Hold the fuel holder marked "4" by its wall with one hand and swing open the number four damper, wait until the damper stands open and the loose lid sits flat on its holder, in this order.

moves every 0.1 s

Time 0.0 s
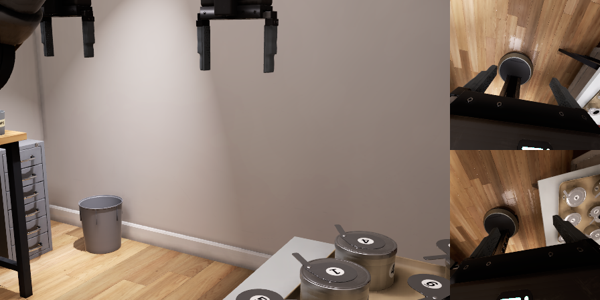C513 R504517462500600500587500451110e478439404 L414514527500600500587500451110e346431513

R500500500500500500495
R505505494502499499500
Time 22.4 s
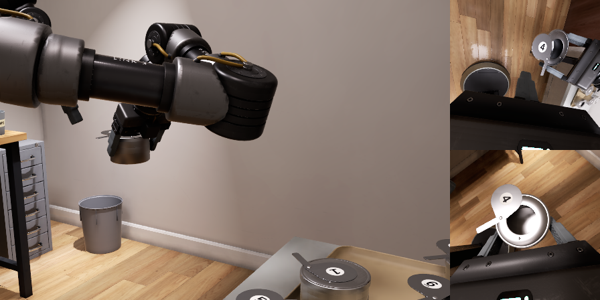C513 R447564520463578551581500559087e505526436 L419549519540591494576463447000e344446539

L516520482
L518521481
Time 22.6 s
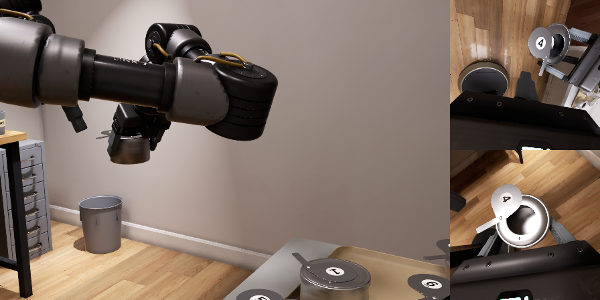C513 R447564520463578551581500559087e505526436 L422553516540591494576463447000e349449538

L516517484
L513511487
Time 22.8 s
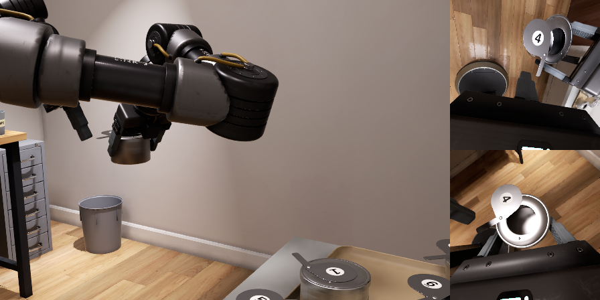C513 R448565520463578551581500559087e505526436 L427557512540591494576463447000e354452536

L511505491e512503490
L509501494
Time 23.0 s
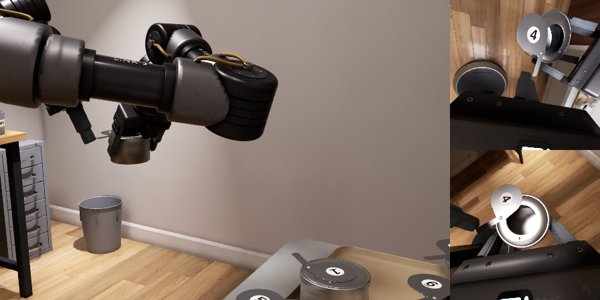C513 R447565520463578551581500559087e505526436 L428558510540591494576463447000e356453534

L507499496
L506499497
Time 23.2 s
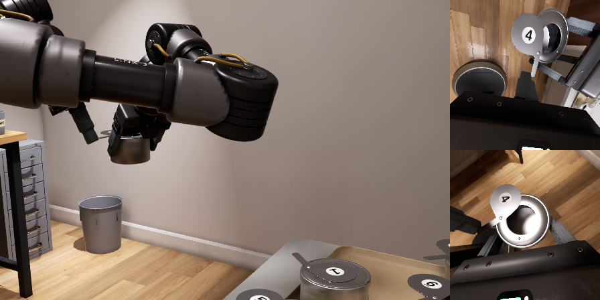C513 R448564520463578551581500559087e505526436 L430558509540591494576463447000e358453533

L505500499
L505500500
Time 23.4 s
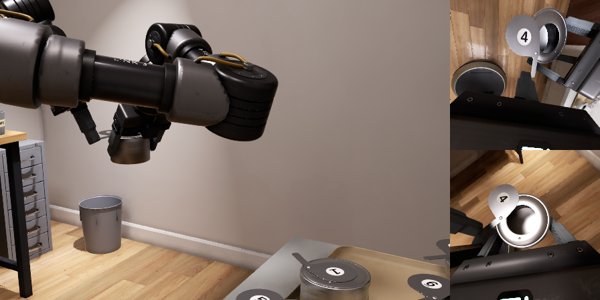C513 R448564520463578551581500559087e505526436 L431558509540591494576463447000e358453532

L504500500
L502499500
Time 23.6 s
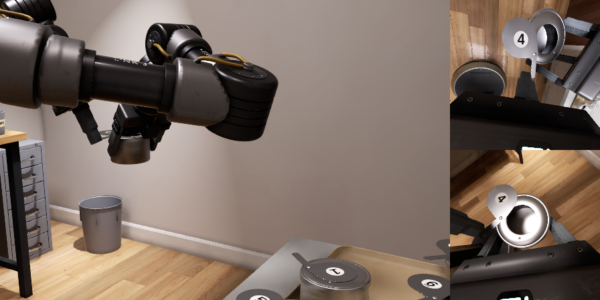C513 R448565520463578551581500559087e505526436 L432558509540591494576463447000e359454532

L493496503
L484492506
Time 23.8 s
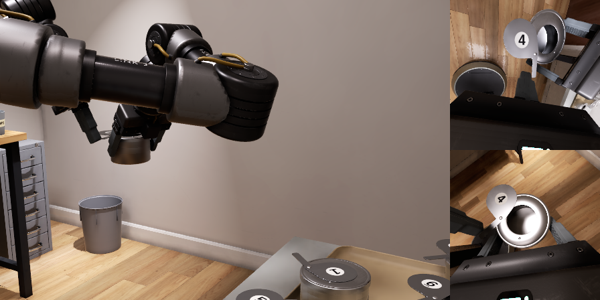C513 R448565520463578551581500559087e505526436 L430557510540591494576463447000e358453532

L477485512
L475479515
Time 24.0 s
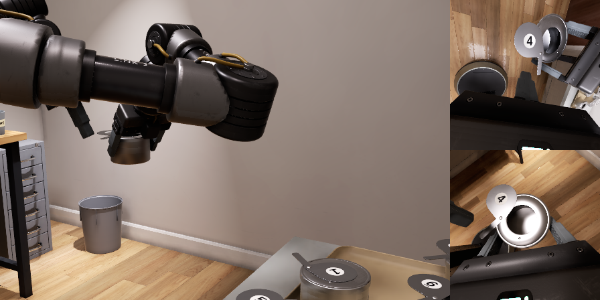C513 R448565520463578551581500559087e505526436 L426554512540591494576463447000e354451534

L477478516
L482482512
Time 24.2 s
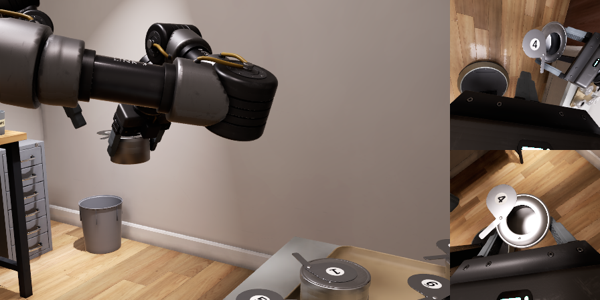C513 R447564520463578551581500559087e505526436 L421549515541591494576462447000e348447536

L490490507
hold
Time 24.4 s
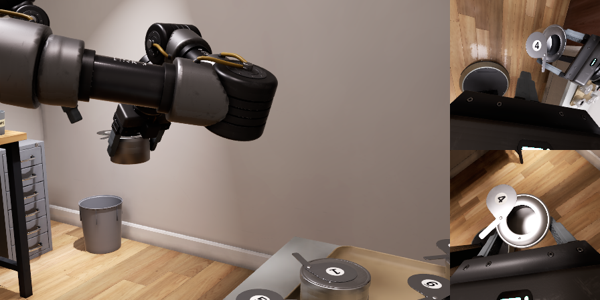C513 R447564520463578551581500559087e505526436 L420548516541591494576462447000e344446537

hold
hold
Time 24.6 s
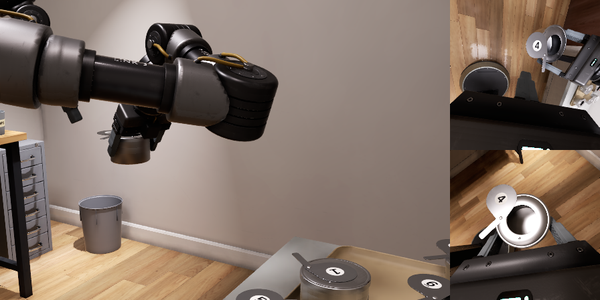C513 R448565520463578551581500559087e505526436 L420548516540591494576463447000e344446537

hold
R506499493500501500500
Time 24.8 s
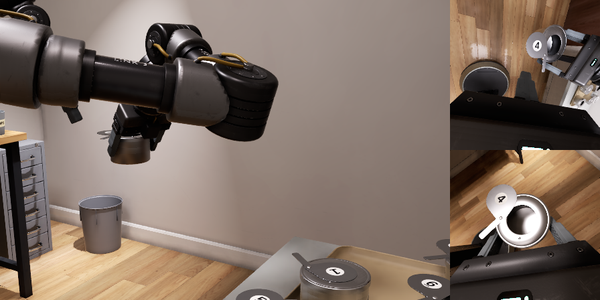C513 R448565520463578551581500559087e505526436 L420548516540591494576463447000e344446537

R514499486500503500500
R523499478500505500500
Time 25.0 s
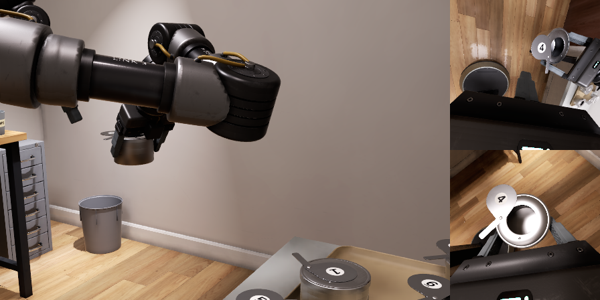C513 R451564517464578551582500557087e505526432 L420548517540591494576463447000e344446537

R528500473500506500500
R534500468500507500500
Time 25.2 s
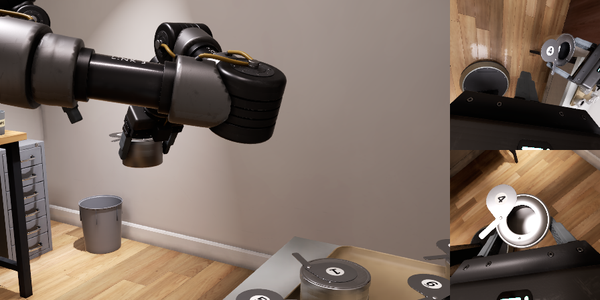C513 R457565511466578553584500553087e507525424 L420548516540591494576463447000e344446537

R537500464500508500500
R542499461500510500500
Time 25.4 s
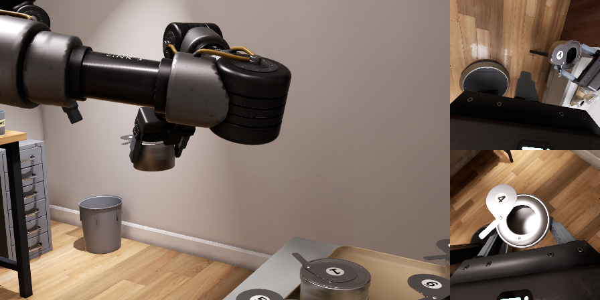C513 R465565504470578555588500548087e507523414 L420548517540591494576463447000e344446537

R543499460500512500500 L500499500500500500540
R543500459500512500500 L500499499500500500540
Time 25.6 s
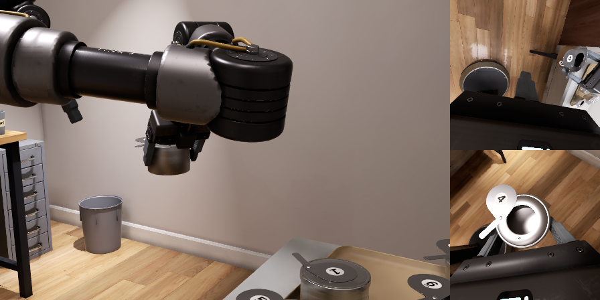C513 R473565496474578557591500541087e506520401 L420548516540591494576463447003e344446537

R543500459500512500500 L499500500500500500540
R544500459500513500500 L499500500500500500540
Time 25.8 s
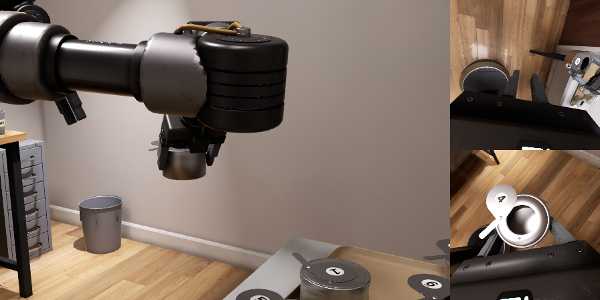C513 R482565488479578559594500533087e504515389 L420548516540591494576463447032e344446537

R544500459500513500500 L499500500500500500540
R544500459500513500500 L500500500500500500540
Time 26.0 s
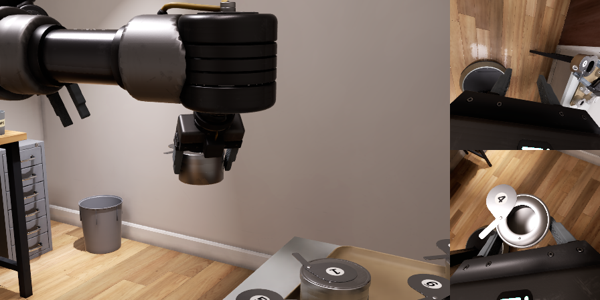C513 R488565482483578560596500527087e500509378 L420548516540591493576463447053e344446537

R544500459500514500500 L500500500500500500540
R544500459500514499500e478473463 L500500500500500500540
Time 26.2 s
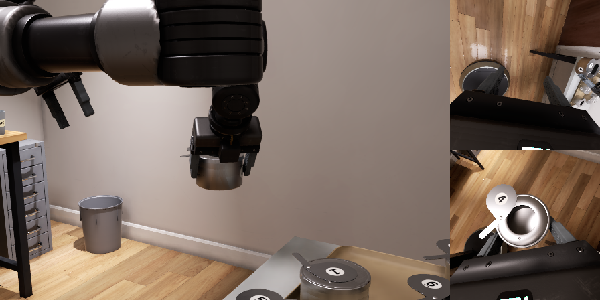C513 R497565474488578562598500518087e496503370 L420548516540591493576463447082e344446537

R544500458500513499500e478476469 L499500500500500500528
R544499459501513500500
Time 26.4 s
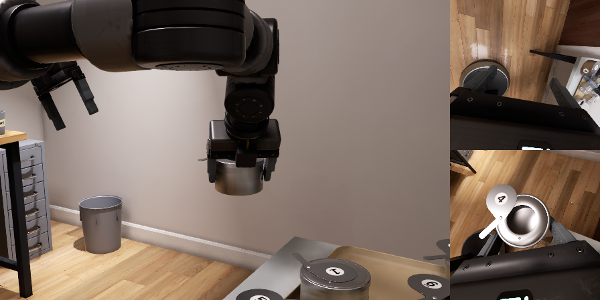C513 R508565464496578563600500507087e492498364 L420548516540591493576463447110e345445538

R544501458500513500500
R543499459500513500500
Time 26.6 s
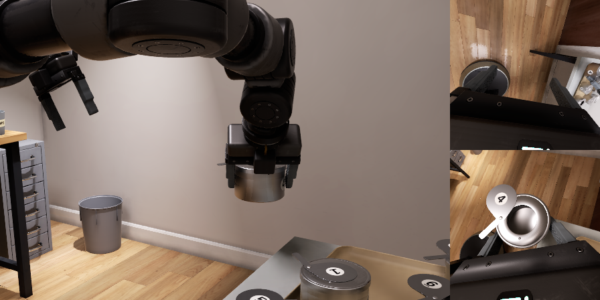C513 R514565458500578563600500500087e488494359 L420548516540591493576463447110e344446538

R544499459500513500500
R544500458500512500500
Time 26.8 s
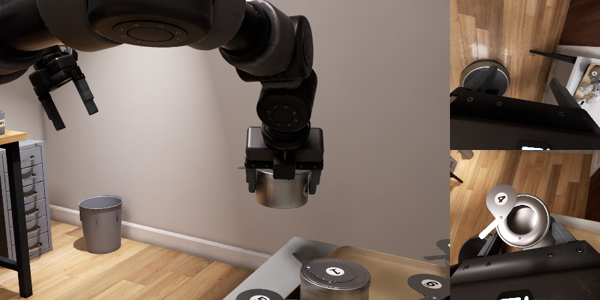C513 R525565447506578563599501489087e485491356 L420548516540591493576463447110e344446538

R543500458500511499500
R543500458500510499500
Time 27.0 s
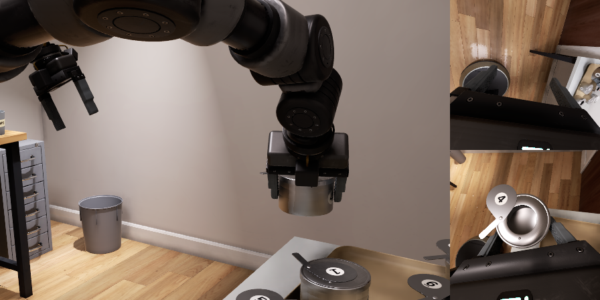C513 R532565441510578562599500484087e483489354 L420548516540591493576463447110e344446538

R542502459500510500500
R540510462500508500500
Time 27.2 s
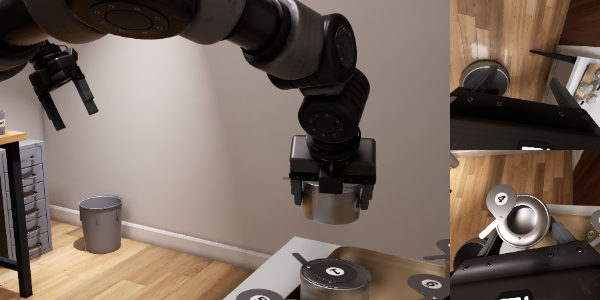C513 R542566431515578561597500476087e482489354 L420548516540591493576463447110e344446538

R535521466500505500500
R524531477
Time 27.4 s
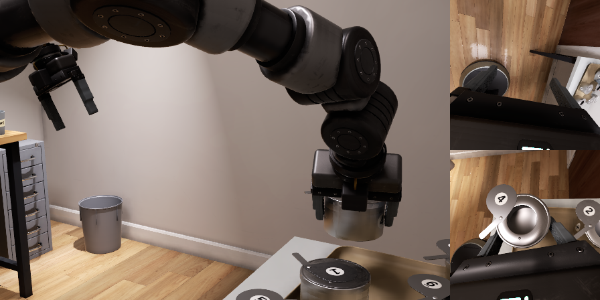C513 R549571425516578561596500474087e483490355 L420548516540591493576463447110e344446538

R512537488
R504535496
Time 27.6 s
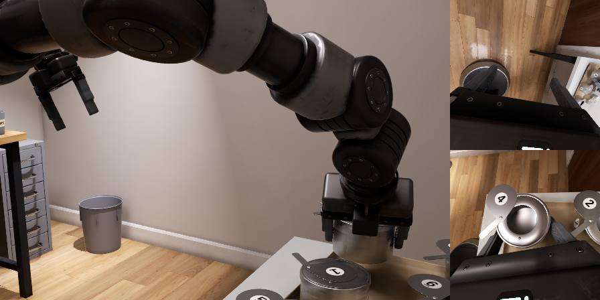C513 R551578423516578561596500474087e485493356 L420548516540591494576463447110e344446538

R501529498
R500521499
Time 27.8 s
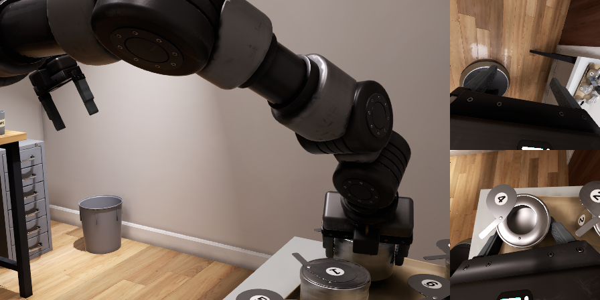C513 R551584422517578561596500473087e487496358 L420548516540591493576463447110e344446538

R499514500
R499507500
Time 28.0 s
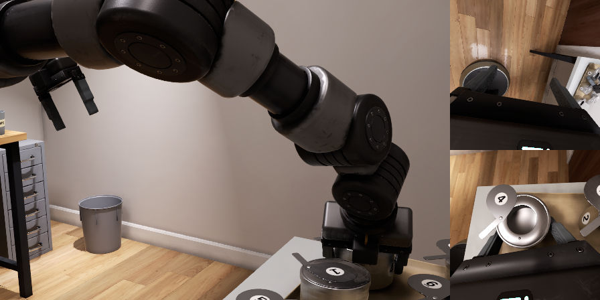C513 R551586422517578561596500473087e488497358 L420548516540591493576463447110e344446538

hold
hold
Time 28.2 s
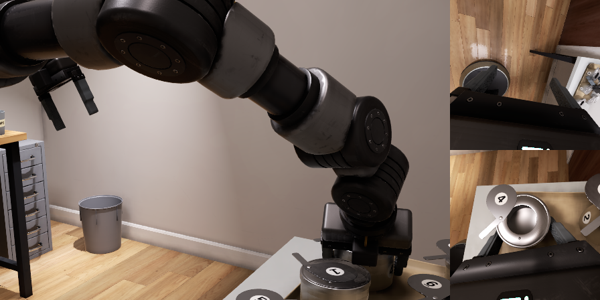C513 R551587422517578561596500473087e488497359 L420548516540591493576463447110e344446538

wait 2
R500500501500500500512
hold
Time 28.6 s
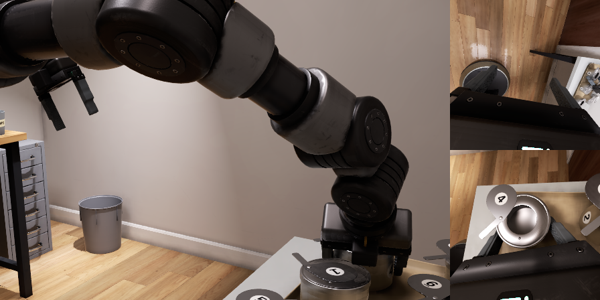C513 R551587422517578561596500473087e488497358 L420548516540591493576463447110e344446538

hold
R500500500
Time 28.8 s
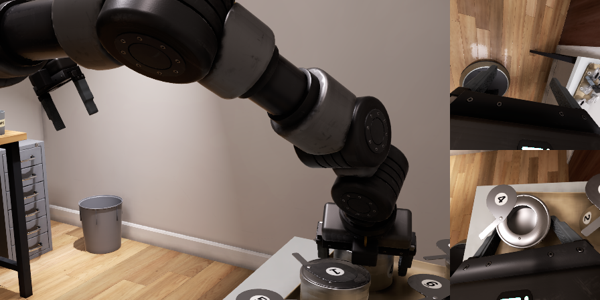C513 R551587423517578561596500473099e488497359 L420548516540591493576463447110e344446538

R499496497
R497489492
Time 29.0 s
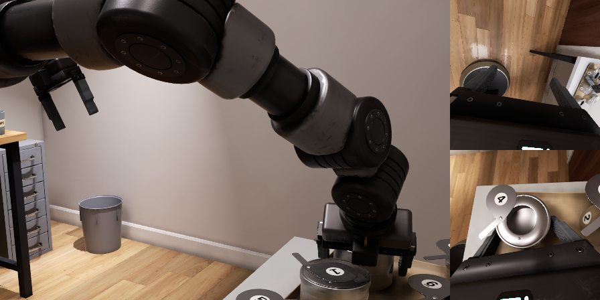C513 R551587423517578561596500473099e488497358 L420548516540591493576463447110e344446538

R495480485
R494474480e484487484
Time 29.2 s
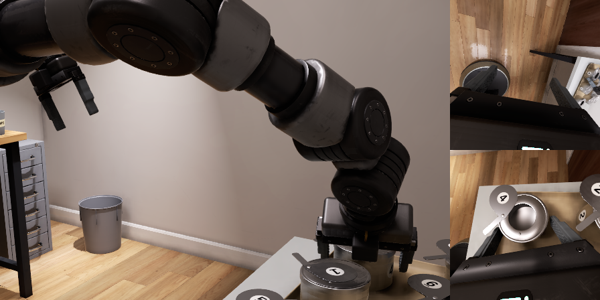C513 R550583420517578561596500473099e486495356 L420548516540591493576463447110e344446538

R494468478
R494460479
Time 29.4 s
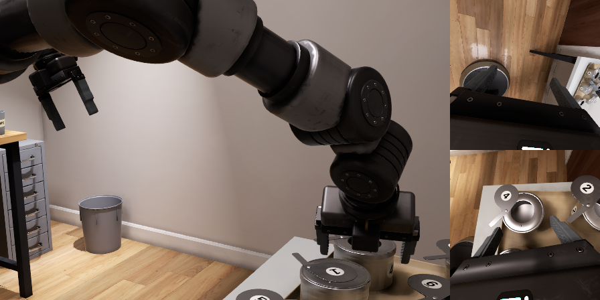C513 R549579416517578561596500473099e482492353 L420548516540591493576463447110e344446538

R495456483
R497455490
